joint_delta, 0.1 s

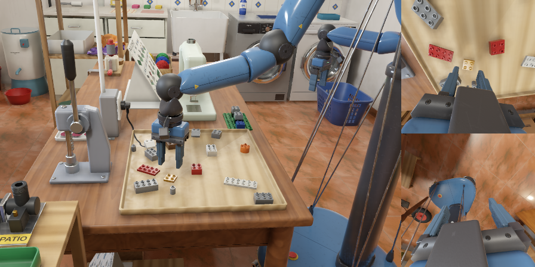R joints 2 -29 121 0 -91 -2, 253 -222 882, 0 0 -100, 0 -100 0, 94. L joints 61 21 59 0 -80 -127, 312 624 828, 0 0 -100, -91 -40 0, 44. Torso joints 805. Base. Camera -331 1268 1353, 58 -69 -43, -76 -65 4

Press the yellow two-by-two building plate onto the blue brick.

R498500500500500502500 L500511460500530500500 B500500500
